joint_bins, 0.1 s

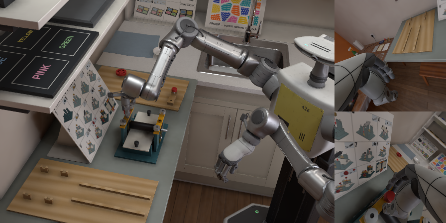R joints 106 67 -114 94 97 -101 153, 637 -463 150, -1 0 -100, -42 -91 0, 34, tips 14 25 133, 26 75 135, 6 75 134, -11 46 61. L joints 83 50 -63 140 62 -101 101, 527 59 182, 0 -1 -100, -100 2 0, 30, tips 15 -28 134, 25 -74 135, 7 -73 135, -11 -74 131. Torso joints 726. Base. Camera 1345 788 1235, -47 -64 -60, -83 56 6

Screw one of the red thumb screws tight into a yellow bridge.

128 140 127 146 102 144 97 85 128 128 129 128 129 129 128 128 128 128 127 129 128 128 128 128 128 128 128 73 128 128 128 128 128 128 128 128 128 128 128 128 128 128 128 128
